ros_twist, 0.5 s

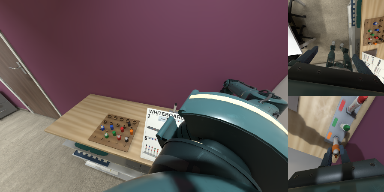R -18 -793 137, 1 0 -100, 87 -49 1, 25. L 393 140 443, 0 0 -100, 0 -100 0, 110. Base. Head -52 36. Camera 83 -69 629, 50 -64 -59, -79 -62 0

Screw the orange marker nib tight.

right_twist: {linear: {x: -0.001, y: 0.000, z: 0.000}, angular: {x: 0.00, y: 0.00, z: -0.97}}
right_gripper: {position: 0.020}
left_twist: {linear: {x: 0.000, y: 0.000, z: 0.000}, angular: {x: 0.00, y: 0.00, z: 0.00}}
left_gripper: {position: 0.110}
cmd_vel: {linear: {x: 0.000, y: 0.000}, angular: {z: 0.000}}
head: {pan: 0.00, tilt: 0.00}
